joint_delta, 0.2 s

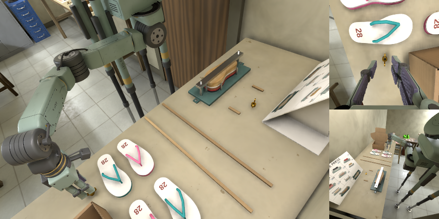R joints 95 97 -84 65 -87 98 -111, 528 -563 68, 0 0 -100, 99 -14 0, 38. Torso joints 618. Base. Camera 917 -437 632, -57 33 -76, 66 74 -17

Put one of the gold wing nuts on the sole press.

R497491493495494490502500 B500500500
